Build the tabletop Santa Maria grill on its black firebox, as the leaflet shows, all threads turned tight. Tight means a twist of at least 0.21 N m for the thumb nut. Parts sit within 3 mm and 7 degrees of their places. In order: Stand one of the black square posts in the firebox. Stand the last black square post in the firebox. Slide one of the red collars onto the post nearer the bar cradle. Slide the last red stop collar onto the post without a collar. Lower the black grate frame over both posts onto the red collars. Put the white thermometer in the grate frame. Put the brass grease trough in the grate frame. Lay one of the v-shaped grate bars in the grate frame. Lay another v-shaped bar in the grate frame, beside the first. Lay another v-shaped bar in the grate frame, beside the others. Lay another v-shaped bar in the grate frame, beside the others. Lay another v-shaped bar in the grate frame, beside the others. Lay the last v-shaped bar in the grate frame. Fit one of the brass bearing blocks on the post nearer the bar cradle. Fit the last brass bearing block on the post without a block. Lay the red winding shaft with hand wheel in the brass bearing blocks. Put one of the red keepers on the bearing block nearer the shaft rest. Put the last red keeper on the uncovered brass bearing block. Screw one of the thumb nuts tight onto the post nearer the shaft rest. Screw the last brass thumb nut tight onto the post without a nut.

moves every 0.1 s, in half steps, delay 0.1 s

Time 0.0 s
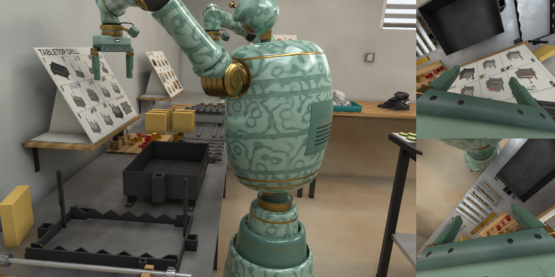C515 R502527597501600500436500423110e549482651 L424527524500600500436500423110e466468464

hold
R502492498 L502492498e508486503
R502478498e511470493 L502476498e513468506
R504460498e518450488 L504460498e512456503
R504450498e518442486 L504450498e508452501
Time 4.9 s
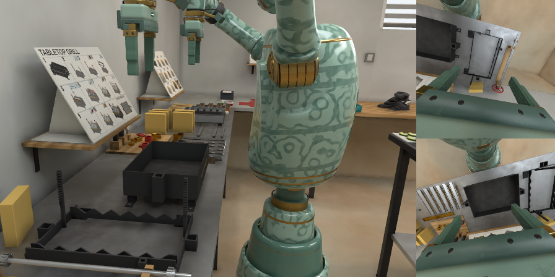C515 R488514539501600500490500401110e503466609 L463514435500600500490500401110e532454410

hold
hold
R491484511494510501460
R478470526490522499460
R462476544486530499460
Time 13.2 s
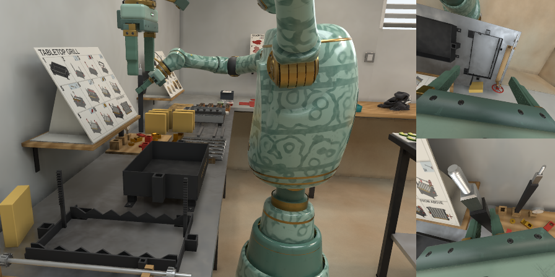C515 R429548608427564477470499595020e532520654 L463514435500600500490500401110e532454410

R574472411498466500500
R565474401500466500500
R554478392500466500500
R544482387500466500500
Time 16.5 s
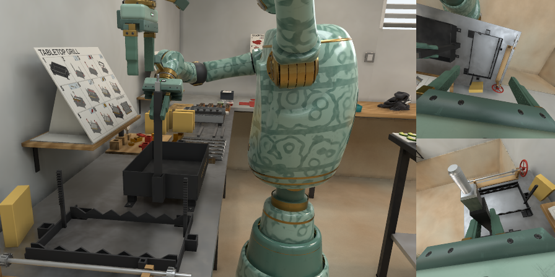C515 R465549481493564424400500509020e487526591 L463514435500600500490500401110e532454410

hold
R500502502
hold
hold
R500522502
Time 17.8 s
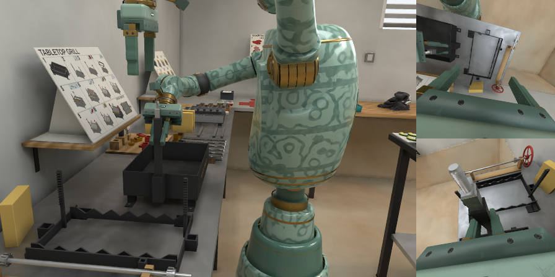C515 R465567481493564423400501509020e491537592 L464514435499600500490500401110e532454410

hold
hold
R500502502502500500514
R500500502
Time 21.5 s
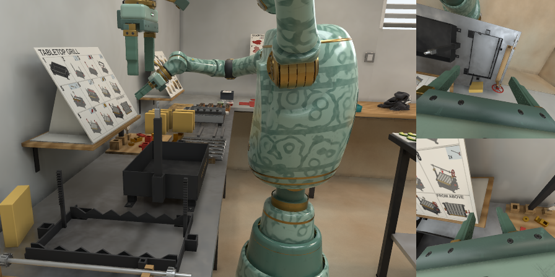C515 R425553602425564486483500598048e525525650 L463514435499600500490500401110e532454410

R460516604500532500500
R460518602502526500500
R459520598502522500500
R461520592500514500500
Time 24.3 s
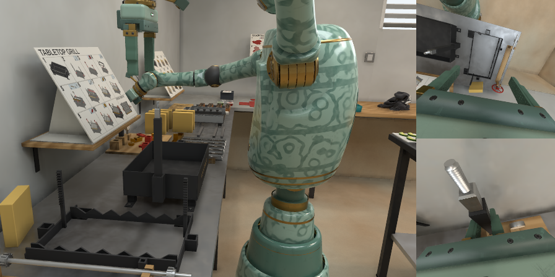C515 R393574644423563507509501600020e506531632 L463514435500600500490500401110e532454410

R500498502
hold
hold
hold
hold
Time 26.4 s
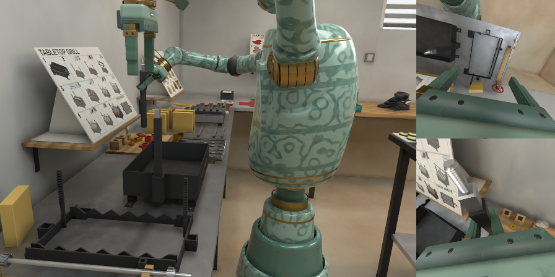C515 R429545612438564455441499581020e532520654 L463514435500600500490500401110e532454410

R558472430500462500500
R555474426498460500500
R559482428498460500500
R566492431500462500500
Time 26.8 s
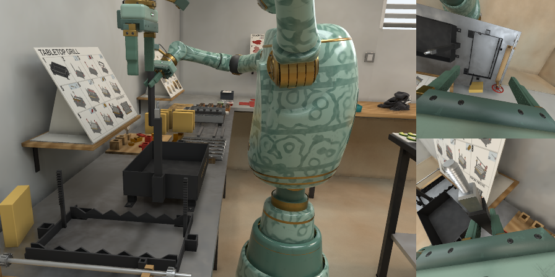C515 R441540598452564440421500562020e533519655 L463514435500600500490500401110e532454410

R570500437500462500500
R573504441500462500500
R575508445500462500500
R575510449500462500500
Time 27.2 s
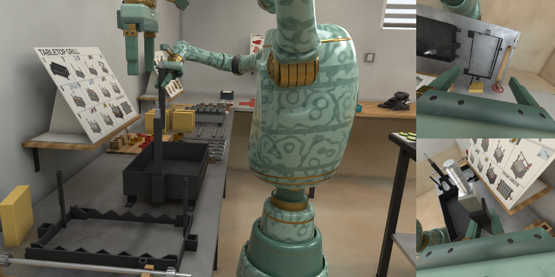C515 R456542585470564430408499539020e535520655 L463514435500600500490500401110e532454410

R576512451500462498500
R574512453500462498500
R562510460500468500500
R548506471500478500500
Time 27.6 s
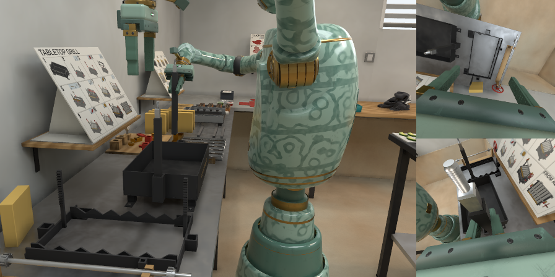C515 R470544576489564424401500515020e536521655 L463514435500600500490500401110e532454410

R527502483500488500500
R510500495
hold
hold
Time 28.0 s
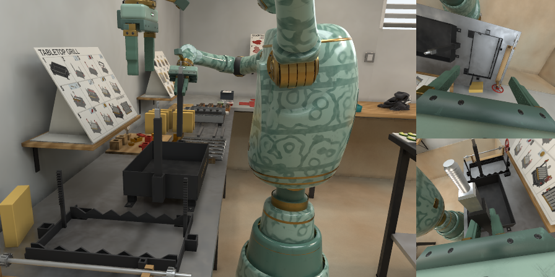C515 R473545574493564424400500509020e536521655 L463514435500600500490500401110e532454410

hold
R506502495498498498500
R509508491
R509512491498498498500
R506514495
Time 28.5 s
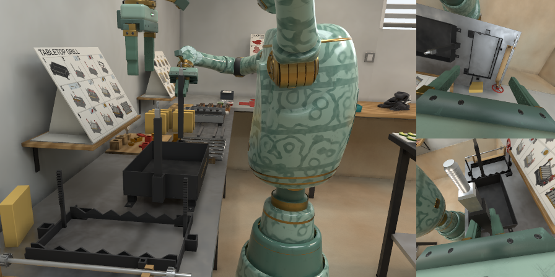C515 R474547573494564423400501508020e536522655 L463514435500600500490500401110e532454410

R502512498
R500512500
R500512500
R502512500
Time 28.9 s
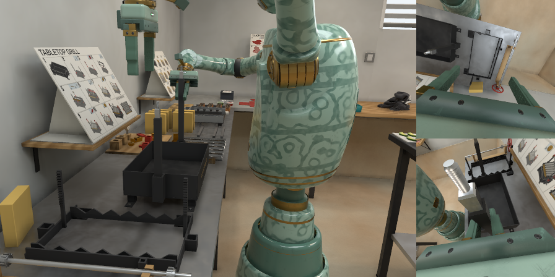C515 R474550572494564423400501508020e536523655 L463514435500600500490500401110e532454410

R502508500
hold
hold
hold
R502524500
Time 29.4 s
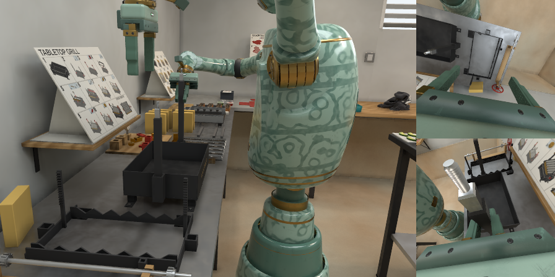C515 R474551572494564423400501508020e536524655 L463514435500600500490500401110e532454410

R502550500e506508501
R500564500
R500562500
R502552500
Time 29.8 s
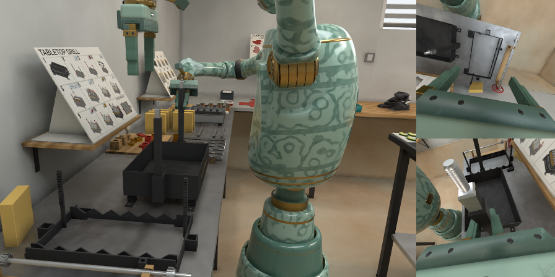C515 R474561572495563423400501508020e537527655 L463514435500600500490500401110e532454410

R502536500
R502518500
hold
hold
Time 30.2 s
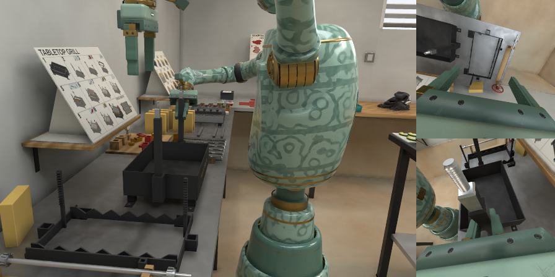C515 R475568572494563423400501508020e537528654 L463514435499600500490500401110e532454410

R500502500500500500514
R500500500
hold
hold
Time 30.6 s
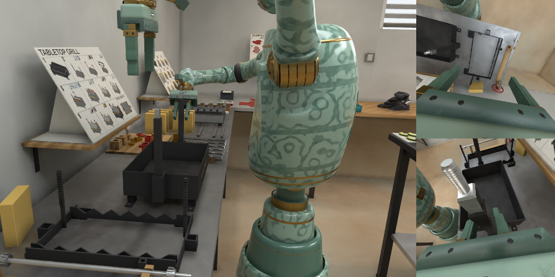C515 R474568572495563423400501508034e537528654 L463514435500600500490500401110e532454410

hold
hold
hold
R504484518
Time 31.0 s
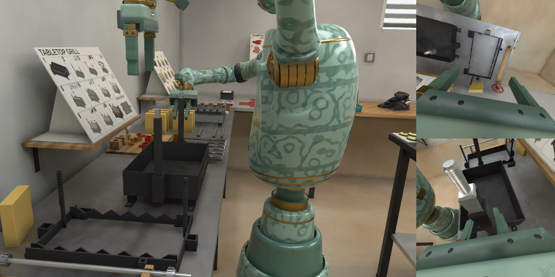C515 R475568572494563423400501508034e537528654 L463514435499600500490500401110e532454410

R506468538
R505454554
R502456558500502500500
R484482560500504500500
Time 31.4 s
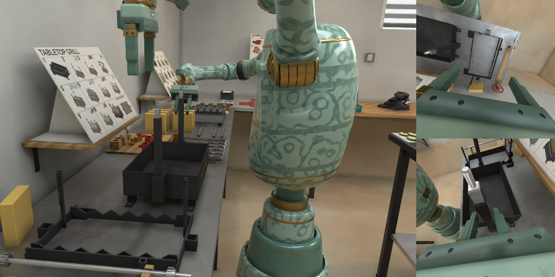C515 R475561581494563423400501508034e542523657 L463514435499600500490500401110e532454410

R467518555502506500512
R456552544502506500500
R453572535502506500500
R458576528502506500500
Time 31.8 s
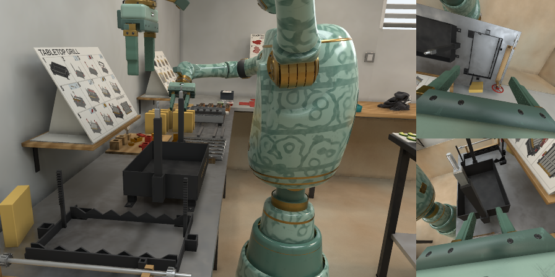C515 R468566591491564423401501512046e540526656 L463514435499600500490500401110e532454410

R464570525504508500500
R474552521
R483536514502504500500
R491518507
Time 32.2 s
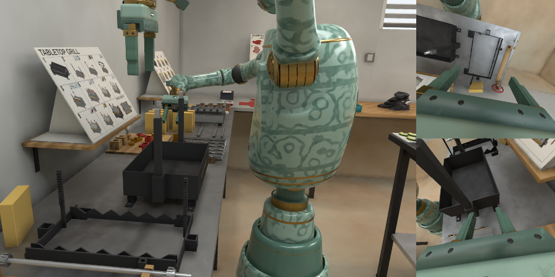C515 R461579596489565425401501516046e536531653 L463514435499600500490500401110e532454410

hold
hold
hold
B500498502
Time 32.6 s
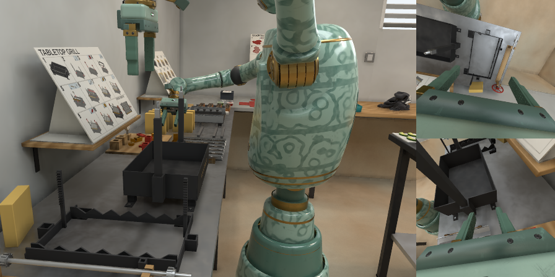C515 R460581597488565425401501517046e536531653 L463514435499600500490500401110e532454410

B499491507
B497481514
B496472521
B496464527
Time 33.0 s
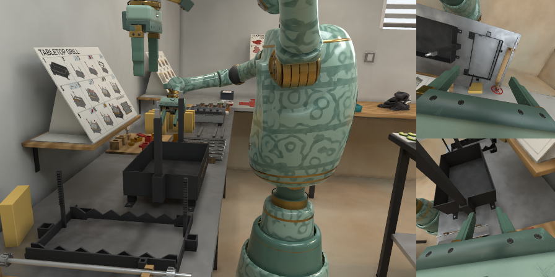C515 R459581599491565425401501513046e533531658 L468514438500600500494500400110e538454416

B496457532
R500500500 B495452536
B495449538
B495449538
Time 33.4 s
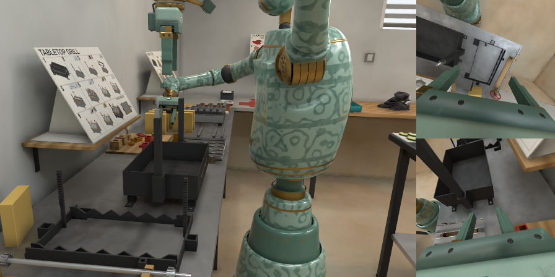C515 R455581607498565424400501503046e522531673 L481514447499600500504500400110e552454432

B495451536
B495456533
B496463528
B496470522
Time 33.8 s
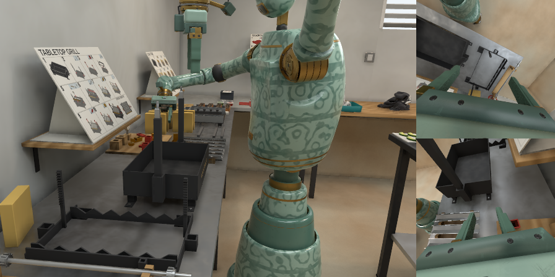C515 R451581614506565424400501493046e511531686 L492514457499600500513500401110e565454449

B497479515
B499490508
hold
hold
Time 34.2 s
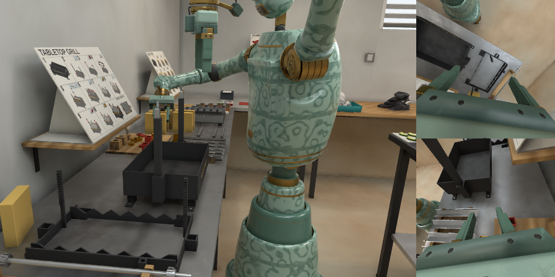C515 R450581616508565424400501490046e508531689 L495514460499600500516500401110e568454454

hold
hold
hold
hold
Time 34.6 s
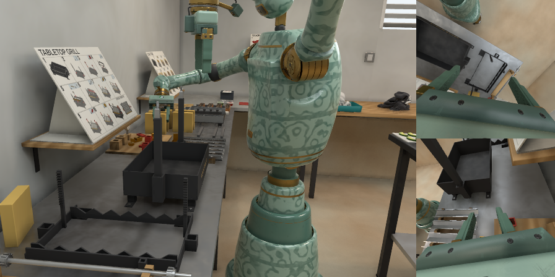C515 R450581616508565424400501490046e508531689 L495514460499600500516500401110e568454454

hold
hold
hold
R491488507500502500500
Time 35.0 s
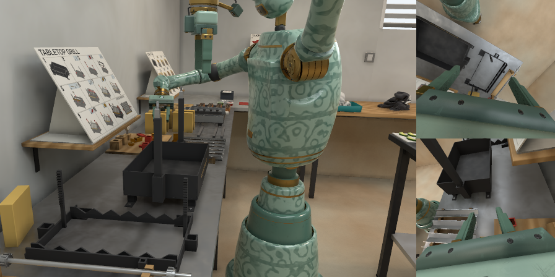C515 R450581615508565424400501490046e508531689 L495514460500600500516500401110e568454454

R479480517
R462504530502504500500
R449540536502506500500
R446564533502508502500
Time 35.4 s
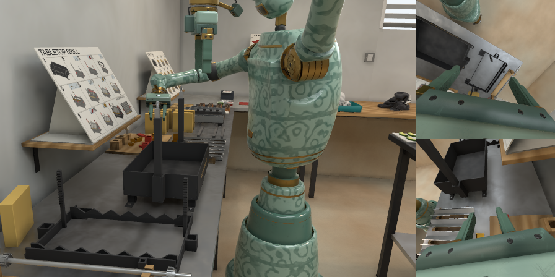C515 R442582621506566425400501493046e505532687 L495514460499600500516500401110e568454454

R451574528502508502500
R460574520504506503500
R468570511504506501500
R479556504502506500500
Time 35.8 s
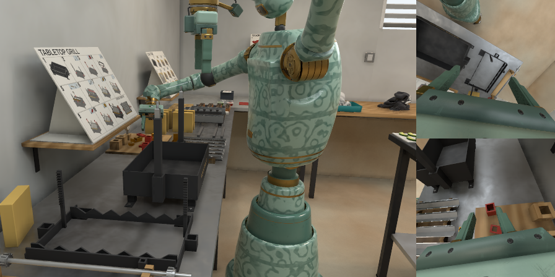C515 R433597625502566425400500498046e499538678 L495514460499600500516500401110e568454454

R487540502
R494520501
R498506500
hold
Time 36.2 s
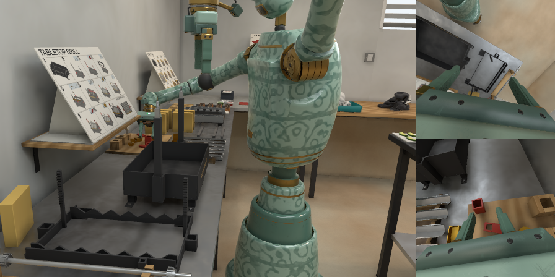C515 R431603626501566425400500499046e498541675 L495514460499600500516500401110e568454454

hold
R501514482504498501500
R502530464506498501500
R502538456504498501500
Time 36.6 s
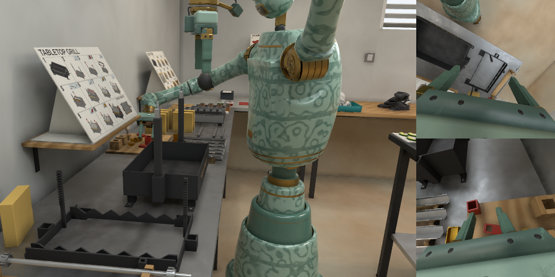C515 R431606622501568427400500498046e497542673 L495514460499600500516500401110e568454454

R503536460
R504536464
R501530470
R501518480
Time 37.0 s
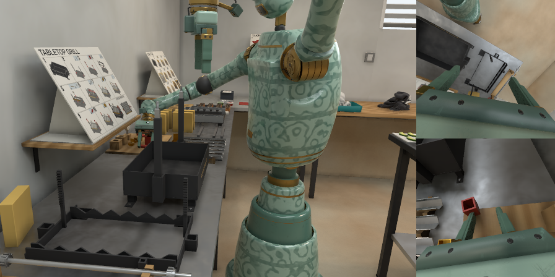C515 R432613614502568427400500498046e495546667 L495514460500600500516500401110e568454454

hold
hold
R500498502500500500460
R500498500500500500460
